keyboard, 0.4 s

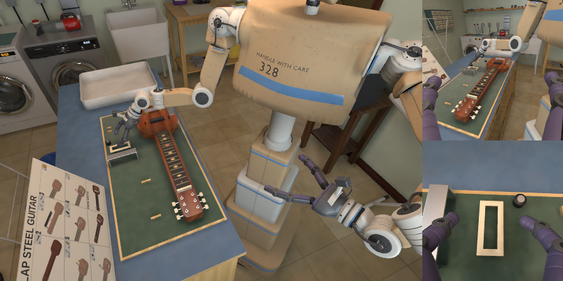R -445 811 813, -61 75 -25, -38 0 93, 77, tips 0 -51 146, 0 43 147. L 197 516 385, -67 7 74, 74 0 68, 126, tips 0 75 146, 0 -74 147. Base. Camera 888, 0 71 70, 100 1 0

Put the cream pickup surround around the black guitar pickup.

R> x17 thumb 0 8 0 index 0 -2 0
